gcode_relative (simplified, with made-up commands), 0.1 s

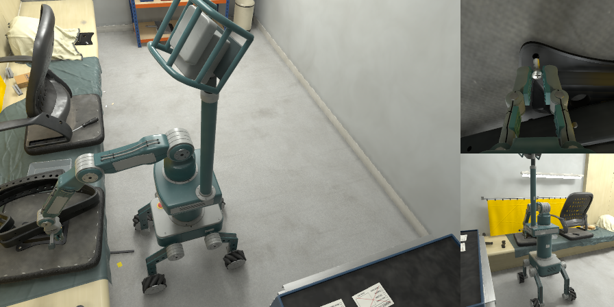R 637 15 109, 5 1 -100, 100 0 5, 10. Base. Camera 170 864 1569, -27 -60 -75, -94 32 9

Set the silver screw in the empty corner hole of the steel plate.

G91 G1 X0.2 Y-0.3 Z-1.3 A0.0 B0.0 C0.0 S7.0
